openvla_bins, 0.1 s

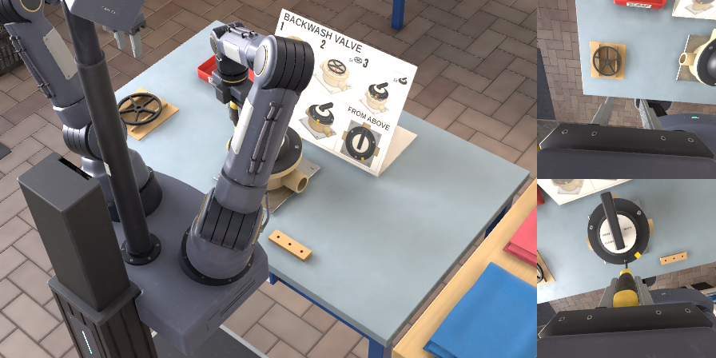R -69 -141 1893, 5 69 72, 64 53 -55, 29. L -344 -326 2019, 5 68 73, 76 45 -47, 46. Base. Camera 1540, -5 -68 -73

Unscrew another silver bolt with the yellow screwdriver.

128 128 128 130 158 161 0 128 128 128 128 128 128 108 128 128 128
